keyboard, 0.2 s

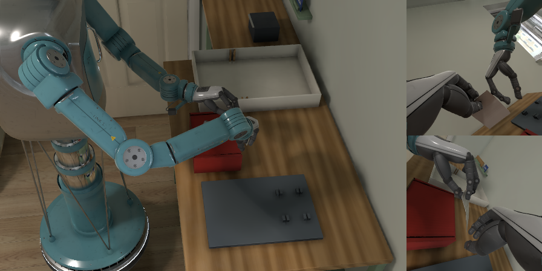R 141 1109 1001, 2 100 3, 54 -4 84, 16, tips 15 31 125, 21 62 125, 4 63 126. L 105 1072 1094, 72 58 -37, -62 79 4, 0, tips 15 -39 124, 21 -50 125, 5 -51 124. Base. Camera 2049, 1 73 68, 100 -1 0

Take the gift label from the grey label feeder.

R> x1 B -30 -50 6.4
